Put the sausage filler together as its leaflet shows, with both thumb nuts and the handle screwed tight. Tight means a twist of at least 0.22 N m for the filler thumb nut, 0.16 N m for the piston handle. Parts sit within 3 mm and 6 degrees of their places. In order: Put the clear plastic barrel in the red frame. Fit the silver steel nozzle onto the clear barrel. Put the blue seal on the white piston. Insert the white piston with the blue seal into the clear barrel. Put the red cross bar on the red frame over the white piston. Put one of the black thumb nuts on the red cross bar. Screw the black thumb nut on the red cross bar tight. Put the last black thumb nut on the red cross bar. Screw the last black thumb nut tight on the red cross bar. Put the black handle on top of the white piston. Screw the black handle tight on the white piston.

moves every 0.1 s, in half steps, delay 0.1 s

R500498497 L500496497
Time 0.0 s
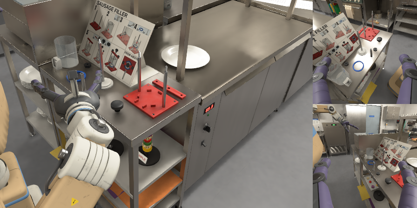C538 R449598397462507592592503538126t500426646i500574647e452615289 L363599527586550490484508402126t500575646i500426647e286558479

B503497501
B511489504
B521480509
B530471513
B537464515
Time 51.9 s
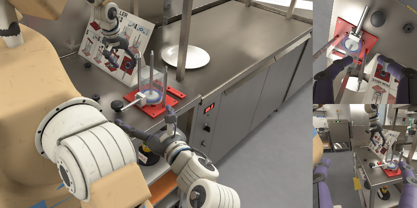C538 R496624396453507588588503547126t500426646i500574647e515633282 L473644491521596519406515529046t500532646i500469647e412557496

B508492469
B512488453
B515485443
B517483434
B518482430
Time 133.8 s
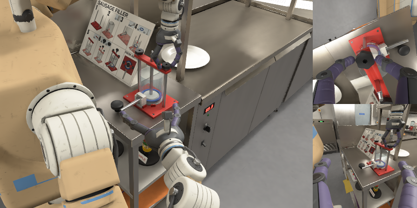C538 R499625401469507595595503531126t500426646i500574647e497633286 L513640488499600500409499460038t500528646i500473647e460557490

L496498502500444500500t500489500
L496498502500460500500t500498500i500505499
L496498502500496500500t500495497i500511495
L496500502500550500500t500489495i500518492
L496498499498594499500t500488495i500518492
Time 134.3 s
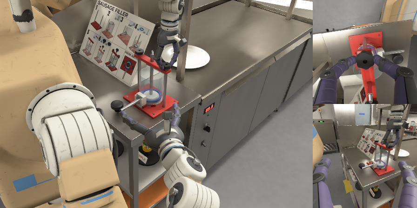C538 R499625401469507595595503531126t500426646i500574647e497633286 L513640488499600500421500438027t500523646i500479647e460559491

L496496499498612499500t500486495i500518493e496478489
L494496500500614500500t500487496
L494496500500616500500
L496496499500618500500i500519493e501496496
L496498499500618500500e503504500
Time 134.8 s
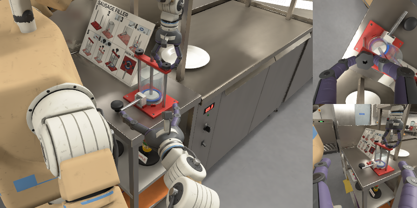C538 R499624401469507595595503531126t500426646i500574647e497633286 L513640488499600500405499530026t500522645i500479646e459554489

L494498500500618500500e504504498
L496496499500618500500
L496496499500618500500e503502497
L496498499500616500500e503508500
L494498500500614500500e504506498
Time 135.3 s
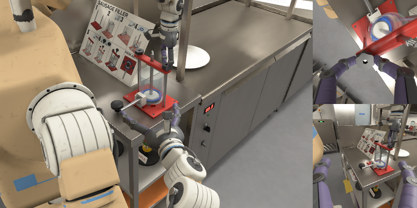C538 R499624401469507595595503531126t500426646i500574647e497633286 L513640488499600500484500599026t500522646i500480646e459554489

L494496500500616500500e504504498
L496498499499618502500
L496498499499618502500e504504495
L496496499498618499500
L496498502498618499500e502504501
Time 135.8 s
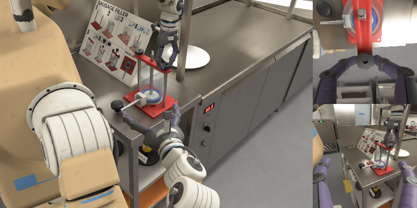C538 R499625401469507595595503531126t500426646i500574647e497633286 L513640488499600500579501561026t500522646i500480646e459554489

L496498499500620500500e504508498
L496498499500618500500
L496498499500618500500e504502495
L496496499500618500500e504506498
L496498499500616500500e504506498
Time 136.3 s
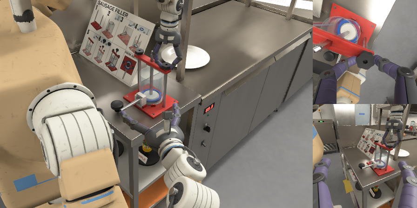C538 R499624401469507595595503531126t500426646i500574647e497633286 L513640489500600500591500458026t500522646i500480646e459554489

L496498499500618500500e504506498
L496496499500614500500
L496498499499614502500
L496498499500612500500
L494496500500570500500
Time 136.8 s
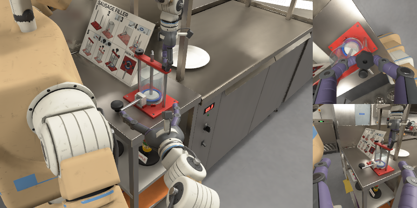C538 R499624401469507595595503531126t500426646i500574647e497633286 L513641489499600500507500400026t500522646i500479646e459553488

L494496500500524500500
hold
hold
Lt500491497i500515495
L494498500500494500500t500497499i500505499
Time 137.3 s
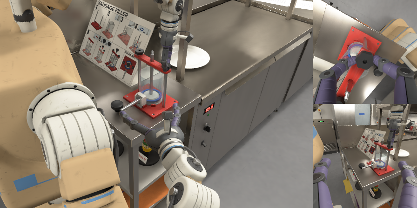C538 R499625401469507595595503531126t500426646i500574647e497633286 L513640489499600500475500403026t500522646i500479646e458551487

L494498500500478500500t500501500i500499500
L496498502500460500500t500503500i500497500
L496498502498428499500t500505500i500496500
L496498502500398500500
L496498502500386500500t500502500
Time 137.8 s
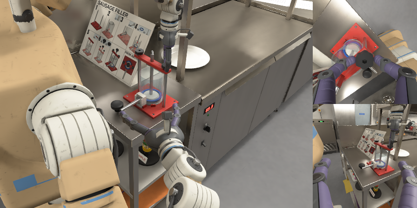C538 R499624401469507595595503531126t500426646i500574647e497633286 L513640489500600500516500401034t500526646i500475647e459553489

L496498499500384500500i500498500
L496498499500384500500t500501500
L496498499500382500500e506512500
L496498499500382500500
L494498500502386501500e505502494
